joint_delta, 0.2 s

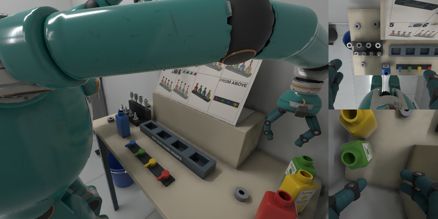R joints 96 63 -108 42 -59 77 64, 572 -496 149, -1 -1 -100, -32 95 -1, 53, tips 0 -35 146, 12 35 147, -12 35 147. L joints 115 41 -59 80 -71 113 -19, 437 47 419, 0 0 -100, 0 -100 0, 126, tips 0 75 145, 12 -74 147, -12 -74 147. Torso joints 480. Base. Camera 57 -564 427, 55 71 -44, 79 -62 0

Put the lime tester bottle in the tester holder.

R501503490484507505623492t500505500i500495500m500495500
